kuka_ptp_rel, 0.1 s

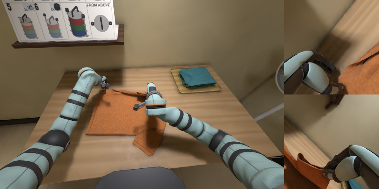R joints 40 25 -44 117 17 -107 95, 530 -86 885, 45 -5 -89, 89 -10 45, 0, tips 14 33 105, 18 41 105, 4 40 106. L joints 48 18 -11 76 42 -88 40, 647 179 816, 0 0 -100, -99 11 0, 32, tips 13 -17 104, 18 -61 105, 4 -61 105. Torso joints 216. Base. Head -5 42. Camera 158 -7 1333, 62 -7 -78, -9 -100 1

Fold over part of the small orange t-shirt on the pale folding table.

L: PTP_REL {A1 -0.18, A2 -0.03, A3 -0.13, A4 -0.19, A5 -0.23, A6 0.49, A7 -0.16}
L: GRIP(32.3)
